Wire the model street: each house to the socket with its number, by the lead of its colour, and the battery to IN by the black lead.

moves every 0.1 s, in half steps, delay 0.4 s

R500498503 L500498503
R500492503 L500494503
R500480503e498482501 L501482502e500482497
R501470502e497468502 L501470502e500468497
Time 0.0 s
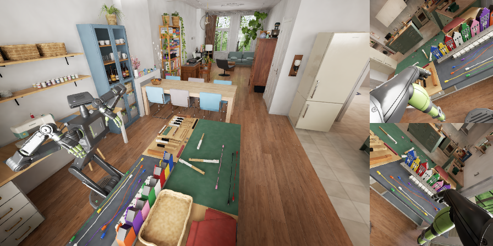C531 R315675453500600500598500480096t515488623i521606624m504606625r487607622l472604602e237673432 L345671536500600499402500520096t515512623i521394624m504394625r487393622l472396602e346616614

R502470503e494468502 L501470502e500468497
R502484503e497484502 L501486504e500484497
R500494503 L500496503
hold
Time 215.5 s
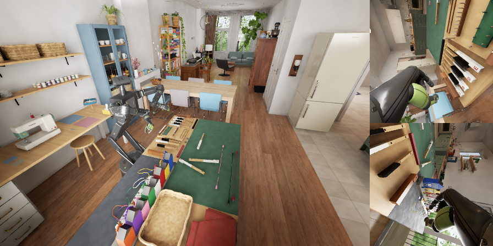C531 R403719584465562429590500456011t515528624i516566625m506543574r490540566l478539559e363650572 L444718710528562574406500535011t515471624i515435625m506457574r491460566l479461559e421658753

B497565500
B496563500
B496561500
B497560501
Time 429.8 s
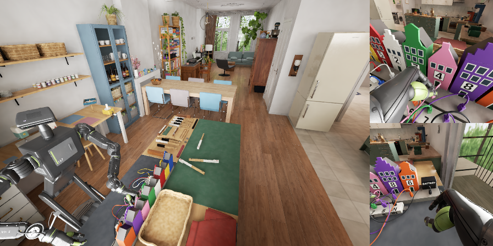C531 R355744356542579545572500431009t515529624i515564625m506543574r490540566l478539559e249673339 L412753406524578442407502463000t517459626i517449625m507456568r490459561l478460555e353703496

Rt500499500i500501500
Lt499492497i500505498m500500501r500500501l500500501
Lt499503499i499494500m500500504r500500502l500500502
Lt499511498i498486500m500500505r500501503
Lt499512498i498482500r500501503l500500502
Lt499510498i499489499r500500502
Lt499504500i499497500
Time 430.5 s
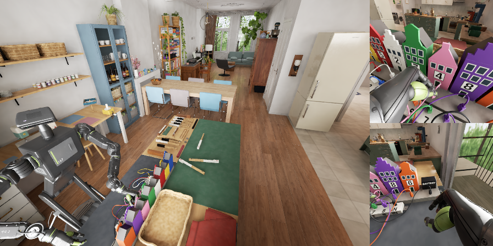C531 R355743356542579545572500431010t515529624i516565625m506543574r490540566l478539559e249673339 L412753406524578443407502463000t517460626i517449625m507456569r490459562l479460556e353703496

Li500501500r500500501
Ll501501501
L498496504i500501500
L496492508
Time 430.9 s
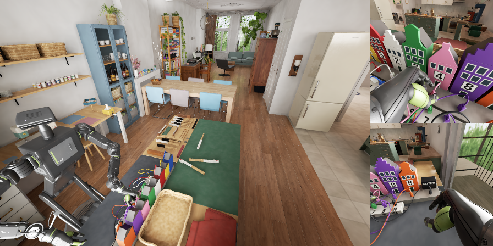C531 R355743357542579545572500431011t515529624i516565625m506543574r490540566l478539559e249673339 L412753406524578443407502463011t515471624i515433625m507456574r490460565l478460558e353702496

L494484515
L490474523
R498492504 L485460535
R498486504 L478448546
R494478505 L463444550e522480557
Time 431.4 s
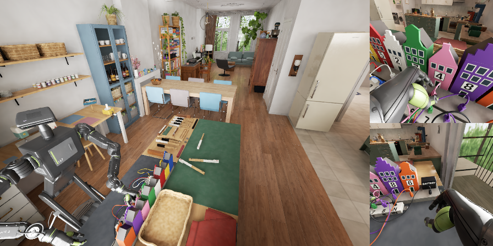C531 R355743356542579545572500431011t515529624i516565625m506543574r490540566l478539559e249673339 L412753406524578443407502463012t515472625i515434625m507456574r490460566l479461560e354702497

R489470506500498500500 L446448548e518480552
R483464508 L423460538e508494539
R479460509 L405472524e502502522
R475460510 L390486516e497510502
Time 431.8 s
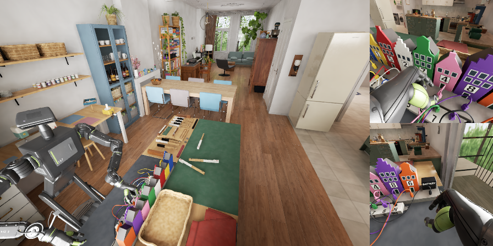C531 R355742357542579545572500431011t515529624i516565625m506543574r490540566l478539559e249673339 L409745413525578442407502463012t515472625i515434625m507456574r490460566l479461560e357701506

R473460511 L385494509e493516488
R476462511 L394498505e490518477
R479468509 L408500504e489518473
R485476507 L433500502
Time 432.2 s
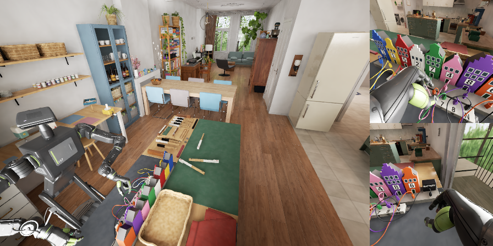C531 R352735358542579545573500431011t515529624i516565625m506543574r490540566l478539559e243671339 L394736420525578442407502463012t515472625i515434625m507456574r490460566l479461560e360699515

R491484507 L457500504
R497490505 L478498502
R498496504
hold
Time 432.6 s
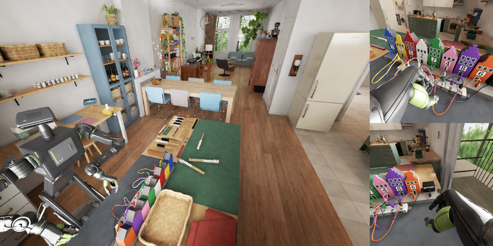C531 R347728359542579545573500431011t515529624i516565625m506543574r490540566l478539559e236672341 L372735421525578442407502463012t515472625i515434625m507456574r490460566l479461560e358702512

hold
hold
hold
hold
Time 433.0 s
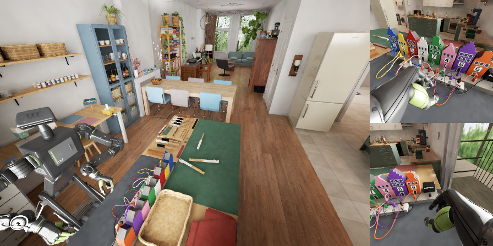C531 R346726360542579545573500432011t515529624i516565625m506543574r490540566l478539559e234672341 L366735421525578442407502463012t515472625i515434625m507456574r490460566l479461560e357704510

hold
hold
hold
hold
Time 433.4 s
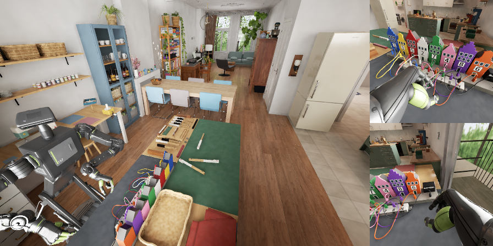C531 R346726360542579545573500432011t515529624i516565625m506543574r490540566l478539559e234672341 L366735421525578442407502463012t515472625i515434625m507456574r490460566l479461560e357704510

hold
hold
hold
hold
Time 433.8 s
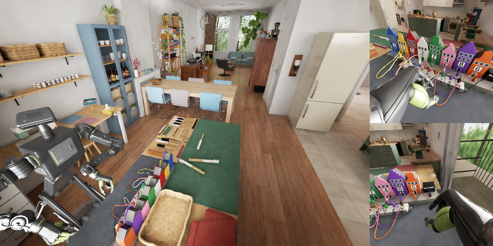C531 R346726360542579545573500432011t515529624i516565625m506543574r490540566l478539559e234672341 L366735421525578442407502463012t515472625i515434625m507456574r490460566l479461560e357704510

done
